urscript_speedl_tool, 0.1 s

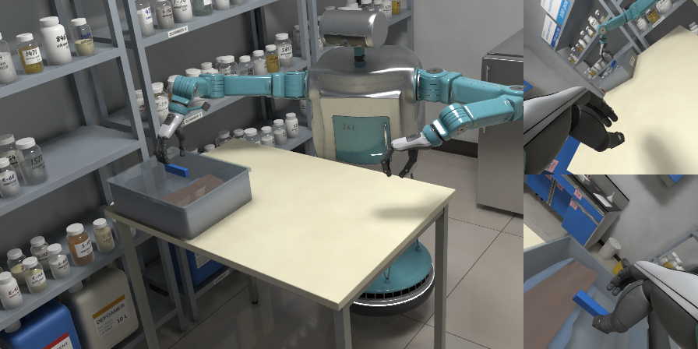R -370 773 1771, -1 100 -2, -65 -2 -76, 52, tips 15 13 124, 21 80 125, 4 80 125. L 293 811 1580, -30 95 3, 95 31 -9, 22, tips 15 -28 125, 21 -65 125, 4 -66 125. Base. Camera 953, -5 44 90, 99 12 0

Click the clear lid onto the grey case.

speedl(in_tool([0.031, -0.043, -0.096, -0.07, 0.01, -0.09]), a=5) # right
rq_move(99) # right
set_thumb([0.000, -0.012, 0.000]) # right
set_index([0.000, 0.009, 0.000]) # right
set_middle([0.000, 0.009, 0.000]) # right
speedl(in_tool([0.000, 0.000, 0.000, 0.00, 0.00, 0.00]), a=5) # left
rq_move(197) # left
set_thumb([0.000, 0.000, 0.000]) # left
set_index([0.000, 0.000, 0.000]) # left
set_middle([0.000, 0.000, 0.000]) # left
set_base([0.000, 0.000, 0.00])
